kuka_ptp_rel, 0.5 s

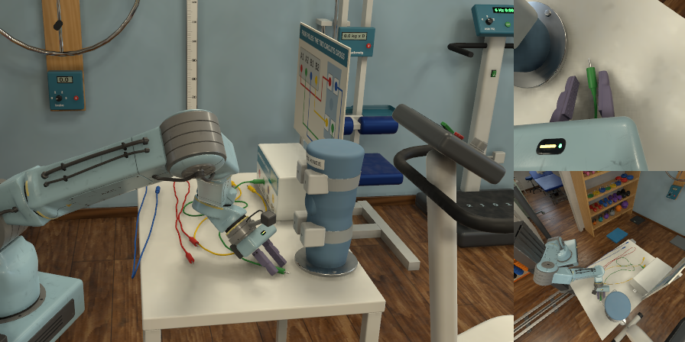R joints 86 63 56 118 -149 99 -71, 334 -467 14, -16 -74 -65, -98 22 0, 32. Torso joints 527. Base. Camera -817 -719 673, 91 23 -35, 26 -96 4

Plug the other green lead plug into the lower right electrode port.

GRIP(0.0)
